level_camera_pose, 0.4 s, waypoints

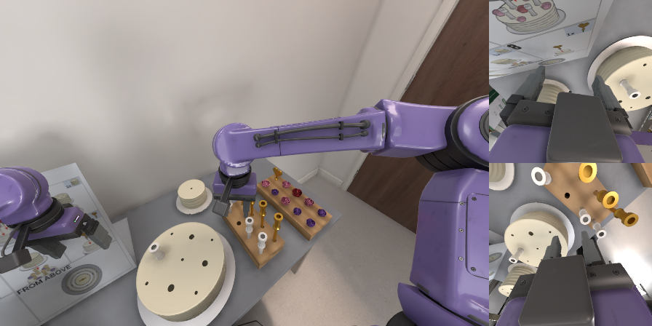R -23 377 259, -2 100 0, 100 2 -5, 42. L -405 420 184, 0 100 0, 98 0 21, 94. Base. Camera 592, 0 63 77, 100 0 0
R494594315498600500600502495042 L399605296500600500598500521094 B500500500

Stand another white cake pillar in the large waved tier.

R504594318500600500600500494042 B500500499
